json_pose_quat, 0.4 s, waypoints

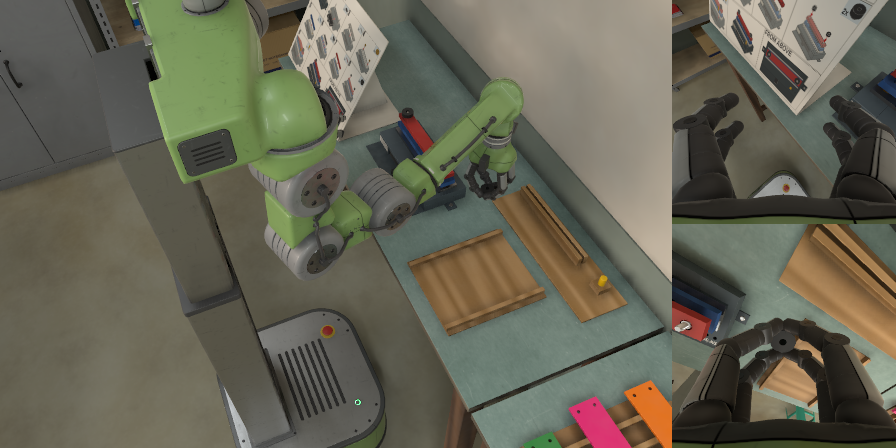R 518 -66 956, 0 -1 -100, 55 -84 1, 0, tips 19 -7 145, 18 6 145, -18 6 145, -18 -7 145. L 254 306 955, 50 61 -62, 77 -64 0, 101, tips 18 59 146, 18 -58 147, -18 -58 146, -18 59 147. Base. Camera -43 -822 1999, 16 60 -78, 93 -36 -8
{"right": {"position": [0.518, -0.066, 0.956], "rotation": [0.005, 0.958, 0.286, 0.001], "gripper": 0.000, "thumb": [0.019, -0.007, 0.145], "index": [0.018, 0.006, 0.145], "middle": [-0.018, 0.006, 0.145], "ring": [-0.018, -0.007, 0.145]}, "left": {"position": [0.254, 0.306, 0.955], "rotation": [0.187, -0.814, -0.380, -0.397], "gripper": 0.101, "thumb": [0.018, 0.059, 0.146], "index": [0.018, -0.058, 0.147], "middle": [-0.018, -0.058, 0.146], "ring": [-0.018, 0.059, 0.147]}, "base": [0.000, 0.000, 0.000]}

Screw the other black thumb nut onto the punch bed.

{"right": {"position": [0.477, 0.023, 0.973], "rotation": [0.003, 0.907, 0.422, 0.001], "thumb": [0.018, 0.001, 0.141], "index": [0.018, -0.007, 0.139], "middle": [-0.018, -0.006, 0.139], "ring": [-0.018, 0.005, 0.140]}, "left": {"rotation": [0.186, -0.814, -0.380, -0.397], "thumb": [0.018, 0.058, 0.146], "index": [0.018, -0.058, 0.146]}}
